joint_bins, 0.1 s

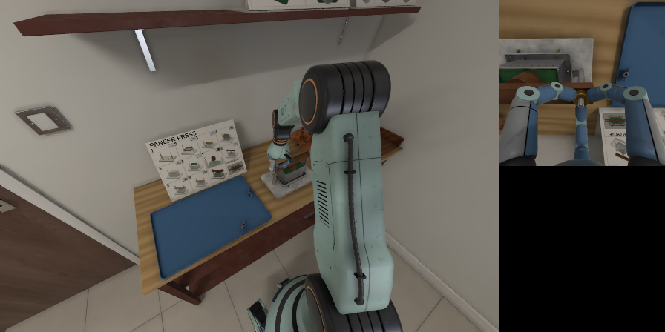R joints 25 26 98 4 50 -87, 449 -212 147, -2 0 -100, 51 86 -1, 18, tips 0 -18 132, 15 8 131, -15 8 132. Torso joints 280. Base. Camera 42 169 712, 61 -35 -71, -50 -86 0

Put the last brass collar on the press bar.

128 128 128 128 128 128 7 128 126 129 130 129 130 126 129 130 128 128 128 128
